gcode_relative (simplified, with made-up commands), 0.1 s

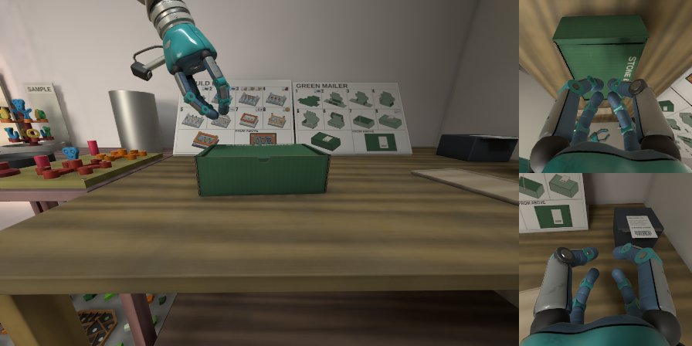R 553 -597 122, 94 -8 -34, -30 -69 -66, 30, tips 0 -22 123, 22 0 123, 0 22 123, -22 0 123. L 509 77 141, 5 -41 -91, 69 68 -26, 12, tips 0 13 123, 12 0 123, 0 -13 123, -13 0 123. Base. Head 0 17. Camera 171 0 125, 96 0 -30, 0 -100 0

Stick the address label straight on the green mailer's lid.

T1 G91 G1 X5.0 Y-20.4 Z-0.9 A-0.2 B0.9 C-1.1 S30.3
T2 G91 G1 X0.0 Y0.0 Z0.0 A0.0 B0.0 C0.0 S12.5
